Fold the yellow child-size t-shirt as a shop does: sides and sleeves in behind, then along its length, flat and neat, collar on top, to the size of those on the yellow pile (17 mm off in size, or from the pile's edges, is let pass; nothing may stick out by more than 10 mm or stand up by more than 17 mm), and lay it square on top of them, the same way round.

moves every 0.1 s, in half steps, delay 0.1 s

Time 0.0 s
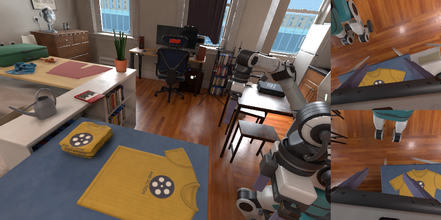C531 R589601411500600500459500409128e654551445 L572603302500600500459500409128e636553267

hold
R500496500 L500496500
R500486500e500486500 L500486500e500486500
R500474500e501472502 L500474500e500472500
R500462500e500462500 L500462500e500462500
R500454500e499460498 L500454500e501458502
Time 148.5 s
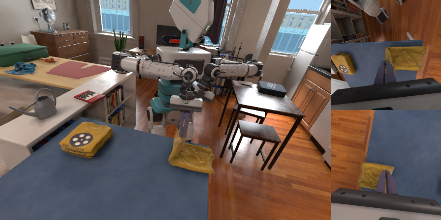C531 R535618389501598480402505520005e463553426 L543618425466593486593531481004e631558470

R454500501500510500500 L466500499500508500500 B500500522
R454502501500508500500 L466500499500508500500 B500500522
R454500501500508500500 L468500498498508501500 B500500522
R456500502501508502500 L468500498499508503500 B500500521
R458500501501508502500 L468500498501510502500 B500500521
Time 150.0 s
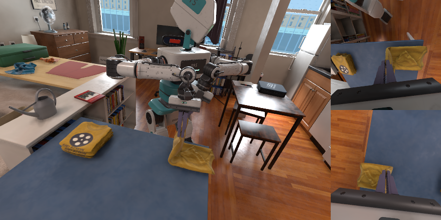C531 R533618389501598480402505521005e459556419 L541618425467593486593531480004e623560481

R475500500501506502500 L480500498499506503500 B500500512
R475500500501506502500 L480500498501506502500 B500500511
R475500500500504500500 L483500499500504500500 B500500511
R477500501500504500500 L484500501500504500500 B500500510
R479500501500504500500 L485500501500504500500 B500500508
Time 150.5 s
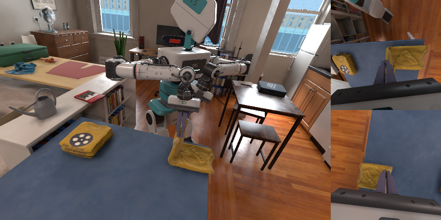C531 R532618389501598480403505522005e458558418 L541618425466593486593531479004e621560483

R481500500500504500500 L487500498500504500500 B500500507
R483500499 L487500498500504500500 B500500506
R485500501500502500500 L487500500 B500500505
R487500500500502500500 L492500501500502500500 B500500504
R490498501500502500500 L494500500500502500500 B500500503
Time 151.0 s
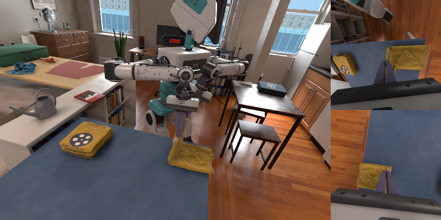C531 R530618389501598480403505523005e457559418 L540618425466593486593531478004e619561483

R492500501 L494500500 B500500502
R494500500501502502500 L494500500500502500500
R488500502 L490500501
R489500504500502500500 L491500503500502500500 B502500500
R489500506 L492500507 B504500500
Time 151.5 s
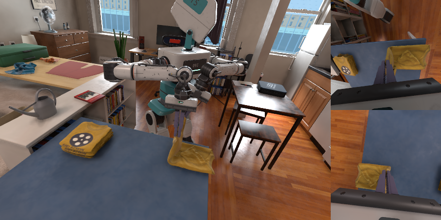C531 R528618389500598481403505524005e455560419 L538618425466593487592531477004e618561483

R492500509 L494500508e500494500 B506500500
R491500511 L491500511e503492503 B507500500
R488500515 L488500515e503494503 B509500500
R487500517 L489500516 B511500500
R487500519 L487500517 B512500500
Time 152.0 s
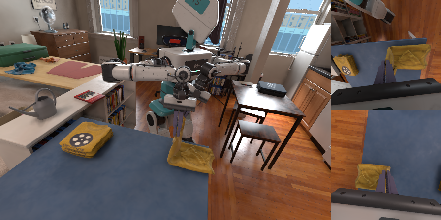C531 R528618389501598480403506524005e455561417 L538618425466593487592531477004e621559480

R485502520 L485500520 B513500500
R482502521 L482500523 B514500500
R482500523 L482500523 B515500500
R483500525 L481500525 B515500500
R481500525 L481500525 B515500500
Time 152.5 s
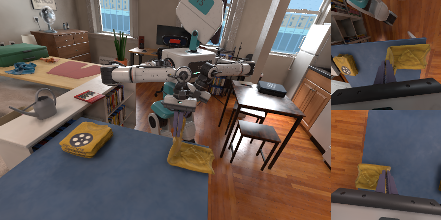C531 R528618389501598480403505524005e455563414 L538618425466593487592531477004e625558473

R481500525 L481500525 B516500500
R480500523 L481498525 B516500500
R482500523 L483500525 B516500500
R483500525 L483500525e494488500 B515500500
R482500523 L482500523 B514500500
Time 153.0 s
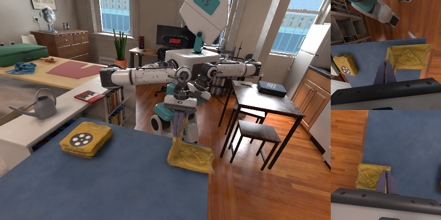C531 R528618389501598480403505524005e455565411 L538618425466593487592531477004e629556466

R484500520 L484500520 B513500500
R485500520 L485500520 B512500500
R487500517 L487500517 B511500500
R488500515 L489500516 B510500500
R490500514 L490500514 B508500500
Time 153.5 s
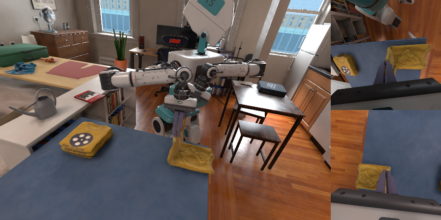C531 R528618388501598480403505524005e455567409 L538618425466593487592531477004e631555461

R493500511 L492498509 B506500500
R494500508 L496498508 B505500500
L497500505
hold
hold
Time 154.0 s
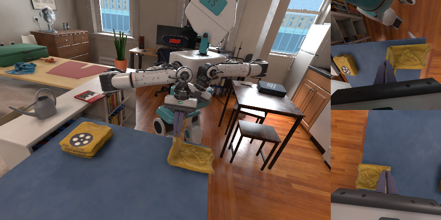C531 R528618388500598481403505524005e455568409 L538618425466593487592531477004e632555459

hold
hold
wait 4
R502500499501500502500 L504500499501500502500
R506500498502500506500 L510502499501500504500
R512502498503500509500 L520504496501500508500
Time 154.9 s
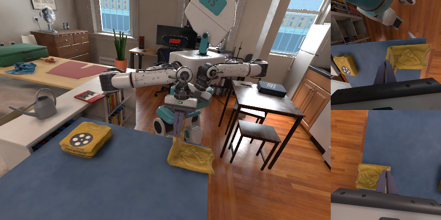C531 R529618388499598481403504524005e457567407 L539618425465593487592532477004e633556459

R518502496503500514500 L527506493499500511500
R525504494504500518500 L537508490501500515500
R532508494505500521500 L545512489501500516500
R535510492506500523500 L547518490502500518500
R537512490506500525500 L549520490502498518500
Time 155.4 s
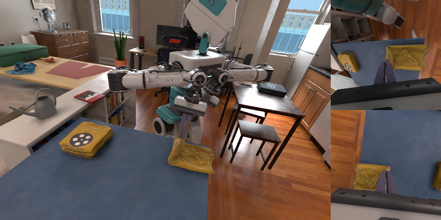C531 R535619387483598485404487524005e474560394 L548620422454588488587543477004e649565465

R537516492508500525500 L547524489502498518500
R539518491508500525500e597474469 L547528489499498517500
R541522490506500525500e604466478 L543532490499496517500
R543524490506500525500e607468485 L541536490499496517500
R541530490506500525500e607480492 L541538490500498513500
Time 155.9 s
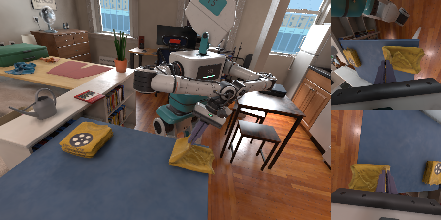C531 R546624384460591493410462523005e502553386 L561628419440579487579558480004e662580475

R541536490506500523500e607490498 L539538491501498508500
R542540488505500521500e599508500 L535540490500498506500
R542542488504500518500e592524503 L535544490
R543550490504500513500e582534506 L533546491499500503500
R543554490504500511500 L532546494499498503500
